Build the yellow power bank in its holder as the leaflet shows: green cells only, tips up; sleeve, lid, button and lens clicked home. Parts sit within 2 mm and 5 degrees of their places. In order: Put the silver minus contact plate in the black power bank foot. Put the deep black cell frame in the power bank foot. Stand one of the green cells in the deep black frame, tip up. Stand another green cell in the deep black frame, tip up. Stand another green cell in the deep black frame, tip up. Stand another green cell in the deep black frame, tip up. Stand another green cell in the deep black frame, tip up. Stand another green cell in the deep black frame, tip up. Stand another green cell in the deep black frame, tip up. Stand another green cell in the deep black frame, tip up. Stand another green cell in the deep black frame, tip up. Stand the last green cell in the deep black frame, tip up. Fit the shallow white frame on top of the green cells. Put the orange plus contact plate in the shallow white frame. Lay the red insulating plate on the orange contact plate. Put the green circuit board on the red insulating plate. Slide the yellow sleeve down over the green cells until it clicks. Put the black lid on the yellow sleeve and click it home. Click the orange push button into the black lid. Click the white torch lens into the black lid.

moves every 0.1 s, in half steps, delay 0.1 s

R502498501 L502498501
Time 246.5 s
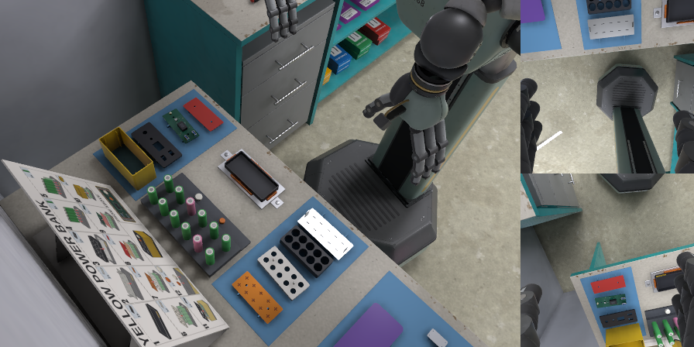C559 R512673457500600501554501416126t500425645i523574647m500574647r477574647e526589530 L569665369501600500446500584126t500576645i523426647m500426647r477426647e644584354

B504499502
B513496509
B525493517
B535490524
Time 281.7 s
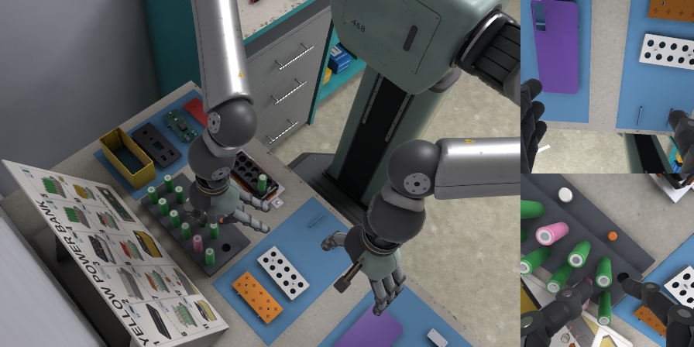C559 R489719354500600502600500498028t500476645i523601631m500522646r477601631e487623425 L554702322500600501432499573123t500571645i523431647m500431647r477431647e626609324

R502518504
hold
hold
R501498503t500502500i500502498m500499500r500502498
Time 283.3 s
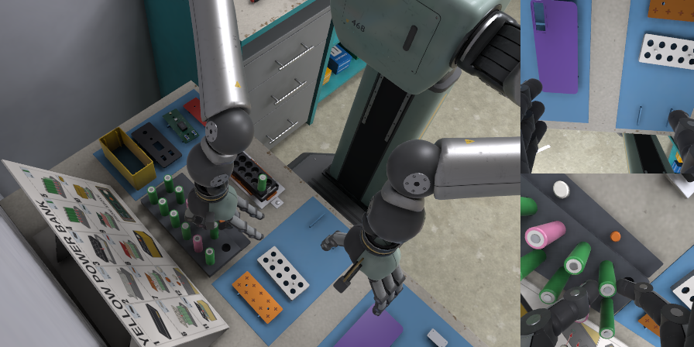C559 R488723354500600501600500497013t500484645i523593638m500515646r477591639e486624424 L554702322500600501432499573123t500571645i523431647m500431647r477431647e626609324

R499460504t500510496i500497502
R503462507r500499500
R511476519499496502500i500497502r500497502
R521490538497492505500r500495503
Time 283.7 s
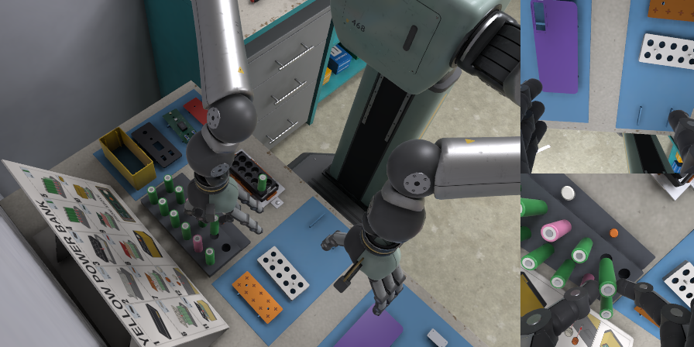C559 R489716354499600500600501497013t500484644i523590639m500515646r477589640e487621426 L554702322500600501432499573123t500571645i523431647m500431647r477431647e626609324

R534498561495488508500
R545496577493484510500e469474551
R553496590493482510500e472472553
R557498592493482510500i500499500r500498501e476476547
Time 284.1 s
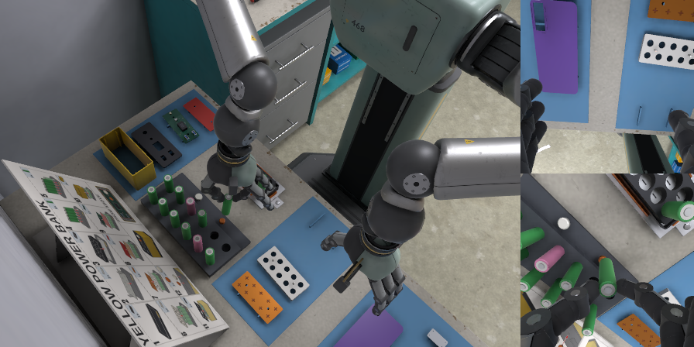C559 R498715371492600495599509509013t500484644i523588641m500515646r477585642e479614438 L554702322500600501432499573123t500571645i523431647m500431647r477431647e626609324

R555500587493484510500e482482538
R551502575493486507500i500498501e491486525
R543508559496490507500i500496502r500498501
R531508540497496505500
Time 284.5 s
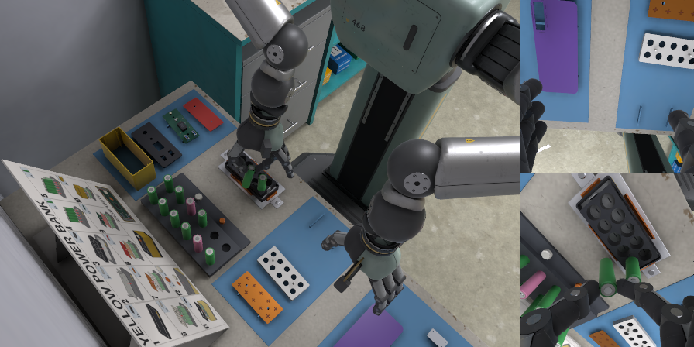C559 R508716386486598488597517519013t500484644i523585642m500515646r477583643e476610444 L554702322500600501432499573123t500571645i523431647m500431647r477431647e626609324

R519506522
Ri500497502r500499500
hold
R501498503r500498500
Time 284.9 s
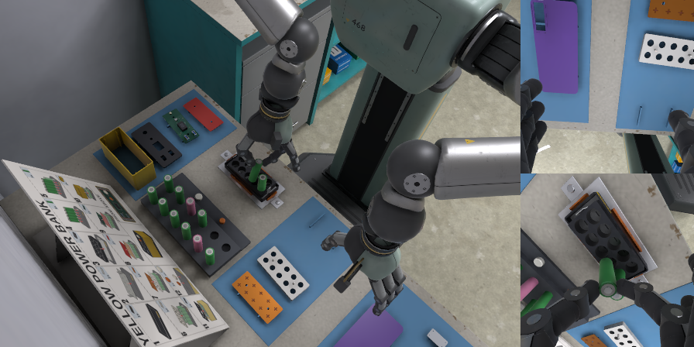C559 R511717389485598487597518519013t500484644i523582644m500515646r477581644e477611444 L554702322500600501432499573123t500571645i523431647m500431647r477431647e626609324

Ri500500499r500497501
R503502499498502496500
R504506498497502493500
R503506499499500494500i500497501
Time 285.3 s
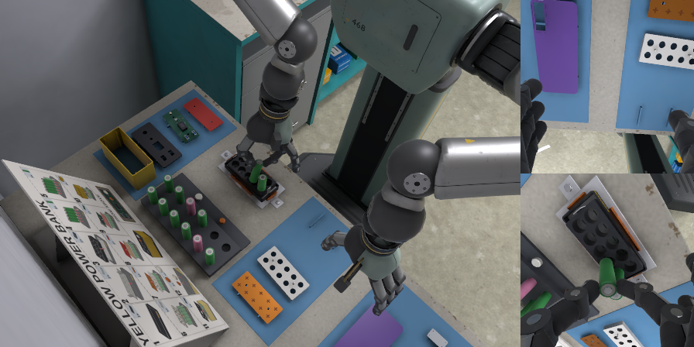C559 R511718388487598487597516518013t500484644i523581644m500515646r477579645e476611444 L554702322500600501432499573123t500571645i523431647m500431647r477431647e626609324

R502504504
R504502505
R504500505501500498500
R497500501507500493500
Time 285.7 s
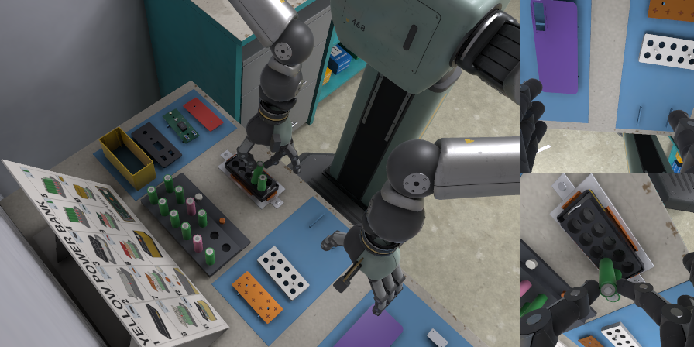C559 R512719389488598487597514519013t500484644i523578645m500515646r477578645e475613444 L554702322500600501432499573123t500571645i523431647m500431647r477431647e626609324

R492500495512500486500
R490500493512500486500
R492498495509500489500
hold
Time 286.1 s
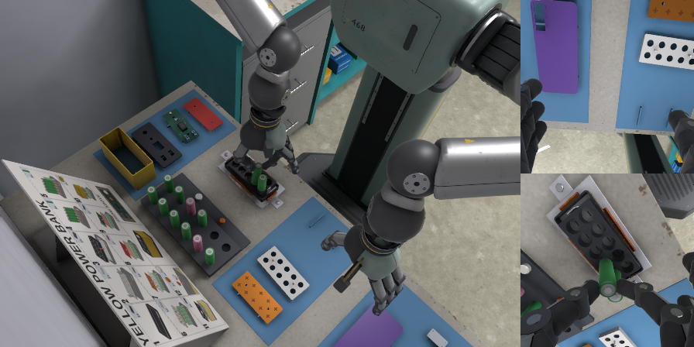C559 R510719387497600495598504519013t500485644i523578645m500515646r477578645e474615445 L554702322500600501432499573123t500571645i523431647m500431647r477431647e626609324

R501498503501500498500
hold
hold
R497508501502500497500
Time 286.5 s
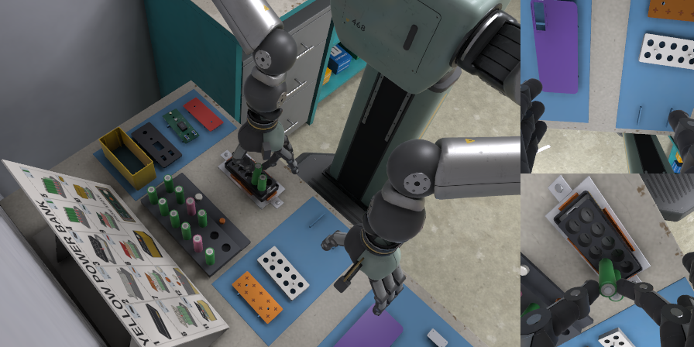C559 R510719387499600496598502519013t500485644i523578645m500515646r477578645e473615445 L554702322500600501432499573123t500571645i523431647m500431647r477431647e626609324

R496516499505500496500t500507497m500488495
R494516498506500494500t500502499m500496499
R497510498t500499500m500501500
R499506502502500497500
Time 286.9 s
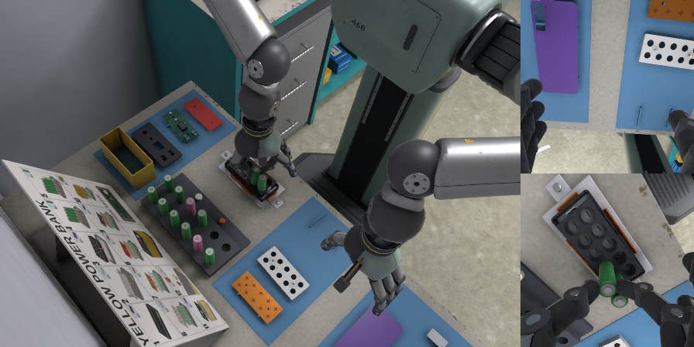C559 R509722386502600500598498519015t500483645i523578645m500516647r477578645e473618443 L554702322500600501432499573123t500571645i523431647m500431647r477431647e626609324

Rt500499500m500501500
Rt500499500
R501494503t500497500m500502500
R502480501499500504500t500494500i500508496m500505500r500508496
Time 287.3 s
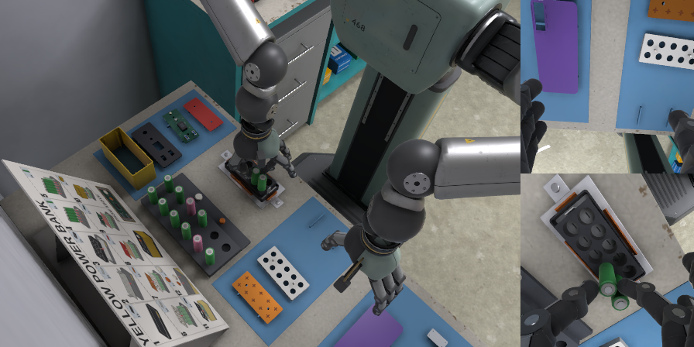C559 R509723386503600501598497519018t500482645i523578645m500518647r477578645e473618443 L554702322500600501432499573123t500571645i523431647m500431647r477431647e626609324

R498468499i500514492r500516491
R485468490499504504500i500514492m500503500r500516490
R467472474499508504500i500513492r500515490
R449484457501512503500i500510493r500510493e517492482
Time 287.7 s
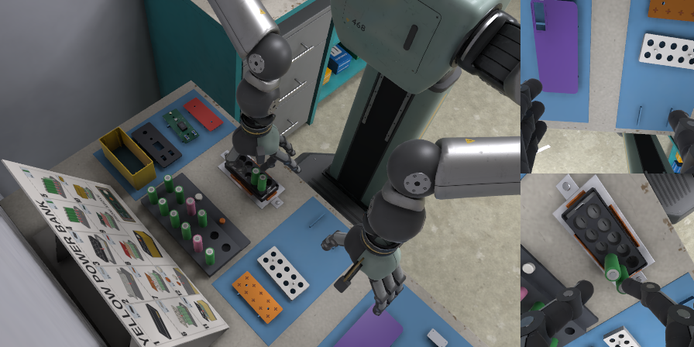C559 R507717384500600500598500517027t500477645i523591638m500522647r477593636e474615444 L554702322500600501432499573123t500571645i523431647m500431647r477431647e626609324

R436496444502514501500i500509494r500507495
R430500439500516500500i500506495
R430502439499516502500
R434502444499516502500i500502498r500502498
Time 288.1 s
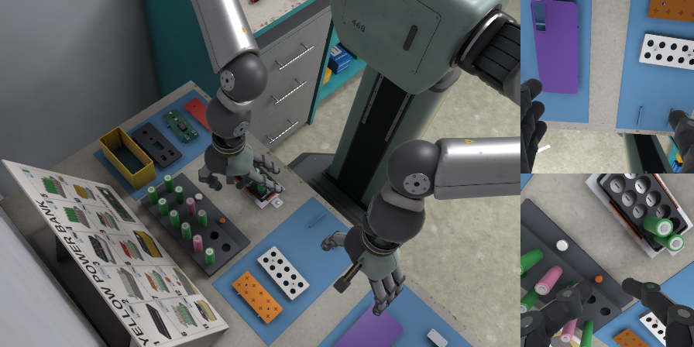C559 R493716371500600501600500506028t500477645i523601631m500522647r477601631e477615439 L554702322500600501432499573123t500571645i523431647m500431647r477431647e626609324

R441504452499514502500
R460514466499510502500
R476526482
R492534495
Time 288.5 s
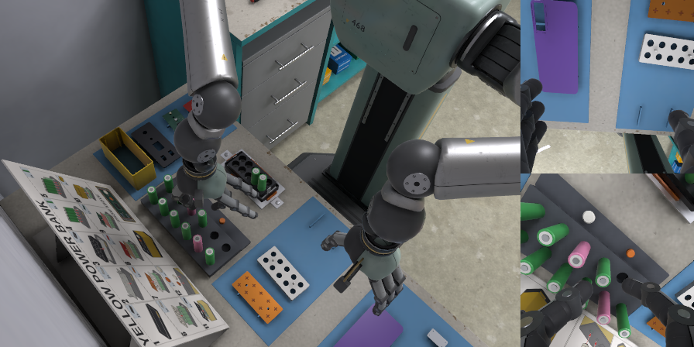C559 R482718362499600502600501497028t500477645i523602629m500522647r477601631e481620432 L554702322500600501432499573123t500571645i523431647m500431647r477431647e626609324

R499534502
R501520503
hold
hold
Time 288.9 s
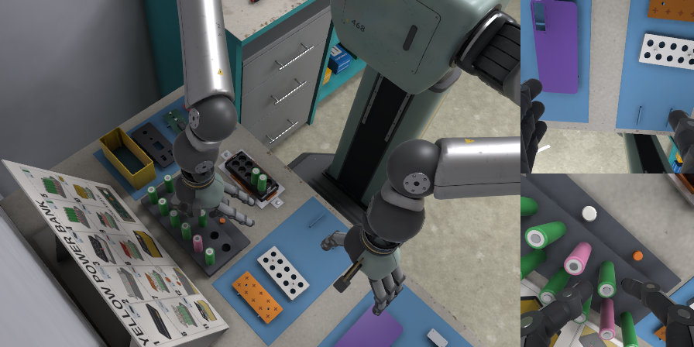C559 R482724361499600501600501497028t500477645i523602629m500522647r477601631e481624430 L554702322500600501432499573123t500571645i523431647m500431647r477431647e626609324

hold
Rt500503500m500496500r500502498
R499498504t500505500m500495500
Rm500495500
Rt500505500m500495500
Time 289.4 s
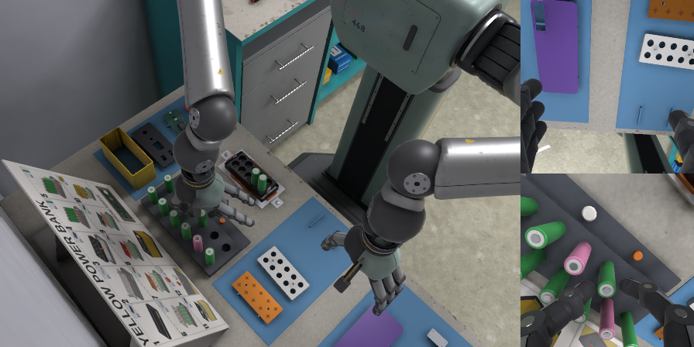C559 R482724361499600501600501497020t500480645i523602629m500518647r477600631e480624430 L554702322500600501432499573123t500571645i523431647m500431647r477431647e626609324

Rt500505500m500495500
Rm500495500
Rt500501499m500496498r500502498
Rt500505498i500497503m500490496r500500499
Rt500509496i500494505m500484493r500497503
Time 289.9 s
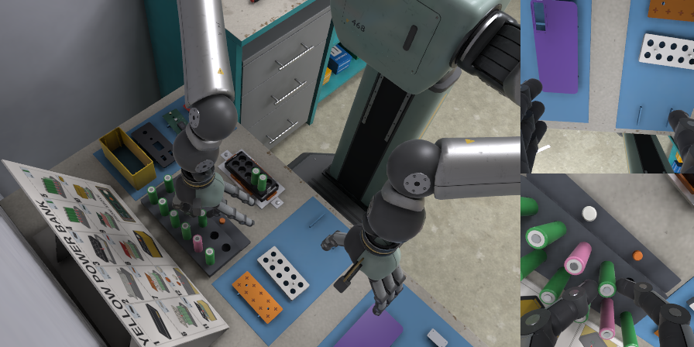C559 R482724361499600501600501497015t500482645i523602630m500515647r477599632e480624430 L554702322500600501432499573123t500571645i523431647m500431647r477431647e626609324

Rt500510496i500494505r500494504
R501488503t500511496i500494505m500485494r500494505
R501472503i500494505r500494505
R501462503i500493505r500493504e508478503
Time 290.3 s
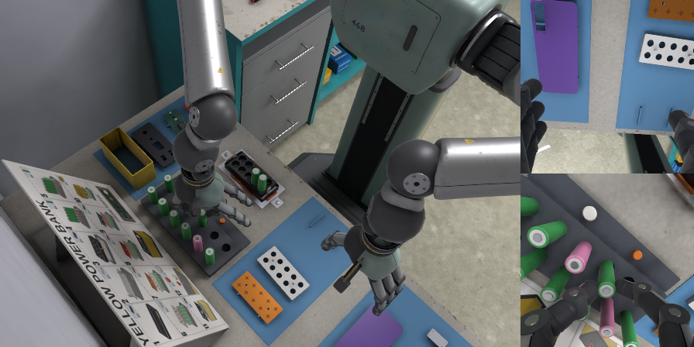C559 R482721361499600501600501497013t500483644i523595636m500514646r477593637e481623431 L554702322500600501432499573123t500571645i523431647m500431647r477431647e626609324

R501460503i500493505r500496503e511474502
R507468512i500494504m500484493
R518484527498496503500i500494504
R532496545494490506500
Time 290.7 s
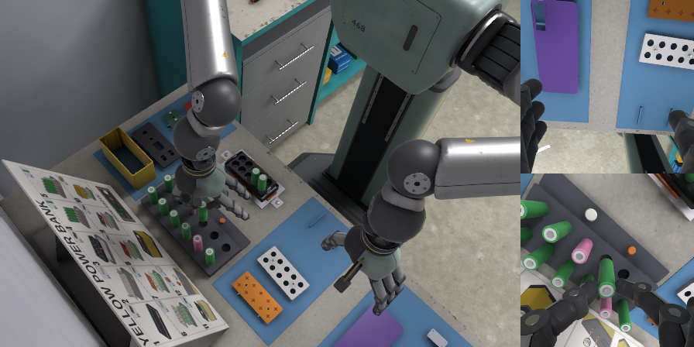C559 R483715363498600501600502499013t500483644i523587641m500514646r477588641e480617434 L554702322500600501432499573123t500571645i523431647m500431647r477431647e626609324

R548498565493486507500
R556496578493482510500
R565496583492480512500i500501499e482476546
R564498581492482509500e489478538
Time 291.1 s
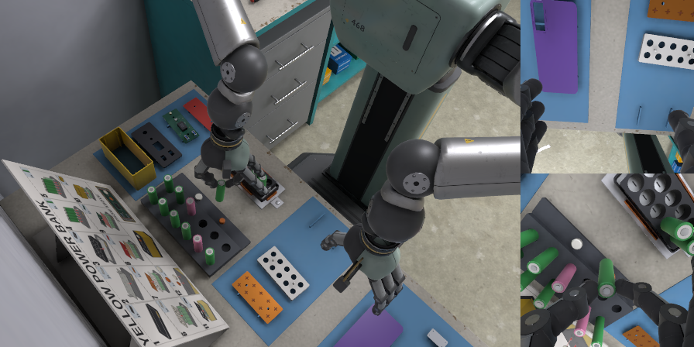C559 R493715376492600495599509510013t500483644i523585643m500514646r477589640e475614442 L554702322500600501432499573123t500571645i523431647m500431647r477431647e626609324

R560502576493484507500i500500499
R550506562495490508500i500498501
R541508546496496507500i500496502
R527506528i500495502
